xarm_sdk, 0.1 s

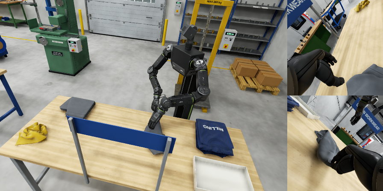R 406 113 105, 17 20 -97, 63 73 26, 0, tips 13 38 102, 17 49 106, 3 47 104, -11 43 102, -23 44 92. L 625 396 267, -5 -1 -100, -98 -21 5, 48, tips 13 -9 104, 18 -69 105, 3 -70 106, -11 -71 102, -23 -72 92. Base. Camera 1149 1089 1155, -42 -69 -58, -88 47 7
right.set_servo_cartesian([406.3, 112.6, 105.1, 165.0, -0.1, 139.4])
right.set_gripper_position(0)
right.move_thumb(12.9, 38.4, 102.0)
right.move_index(16.9, 49.2, 105.9)
right.move_middle(2.9, 47.0, 104.0)
right.move_ring(-10.7, 43.0, 102.3)
right.move_little(-23.1, 44.1, 91.8)
left.set_servo_cartesian([624.9, 396.0, 267.1, 177.1, -0.1, -78.1])
left.set_gripper_position(502)
left.move_thumb(12.6, -9.3, 104.3)
left.move_index(17.7, -69.4, 105.3)
left.move_middle(3.4, -69.7, 105.5)
left.move_ring(-10.9, -70.7, 101.7)
left.move_little(-22.9, -71.5, 91.8)
base.move(0.0, 0.0, 0.0)

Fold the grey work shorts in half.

right.set_servo_cartesian([404.4, 130.4, 105.3, 165.1, -0.1, 141.9])
right.move_thumb(15.2, 52.7, 94.9)
right.move_index(16.5, 35.4, 100.5)
right.move_middle(3.3, 43.6, 102.3)
left.set_servo_cartesian([624.5, 396.8, 267.0, 177.2, -0.1, -78.1])
left.set_gripper_position(505)
left.move_thumb(12.7, -9.3, 104.3)
left.move_index(17.7, -69.8, 105.3)
left.move_middle(3.4, -69.5, 105.5)
left.move_ring(-10.9, -70.5, 101.7)
left.move_little(-23.0, -72.4, 91.8)
base.move(-2.5, -0.5, -1.6)
